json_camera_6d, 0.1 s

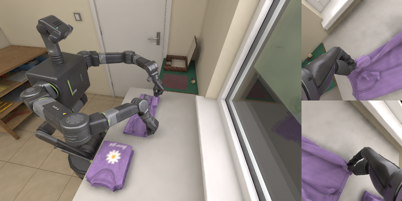R -11 181 854, -27 68 68, 94 35 3, 0, tips 15 40 125, 22 50 126, 7 52 126, -13 47 121, -27 49 110. L 39 -40 1027, -30 67 68, -93 -37 -4, 0, tips 13 -41 124, 22 -49 125, 4 -49 126, -12 -47 121, -28 -49 109. Base. Camera 749, 1 -75 -66
{"right": {"position": [-0.011, 0.181, 0.854], "rotation": [0.220, -0.647, 0.730, 0.936, 0.351, 0.029], "gripper": 0.000, "thumb": [0.015, 0.040, 0.125], "index": [0.022, 0.050, 0.126], "middle": [0.007, 0.052, 0.126], "ring": [-0.013, 0.047, 0.121], "little": [-0.027, 0.049, 0.110]}, "left": {"position": [0.039, -0.040, 1.027], "rotation": [-0.220, 0.640, -0.736, -0.929, -0.368, -0.042], "gripper": 0.000, "thumb": [0.013, -0.041, 0.124], "index": [0.022, -0.049, 0.125], "middle": [0.004, -0.049, 0.126], "ring": [-0.012, -0.047, 0.121], "little": [-0.028, -0.049, 0.109]}, "base": [0.000, 0.000, 0.000]}

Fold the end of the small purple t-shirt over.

{"right": {"position": [-0.003, 0.182, 0.851], "rotation": [0.220, -0.644, 0.732, 0.951, 0.310, -0.013], "gripper": 0.000, "thumb": [0.021, 0.086, 0.096], "index": [0.018, 0.024, 0.111], "middle": [0.005, 0.038, 0.119], "ring": [-0.013, 0.048, 0.121], "little": [-0.027, 0.049, 0.110]}, "left": {"position": [0.064, -0.040, 1.017], "rotation": [-0.246, 0.639, -0.729, -0.944, -0.329, 0.030], "gripper": 0.001, "thumb": [0.022, -0.083, 0.097], "index": [0.018, -0.024, 0.111], "middle": [0.006, -0.034, 0.117], "ring": [-0.012, -0.047, 0.121], "little": [-0.028, -0.049, 0.109]}, "base": [0.000, 0.000, 0.001]}
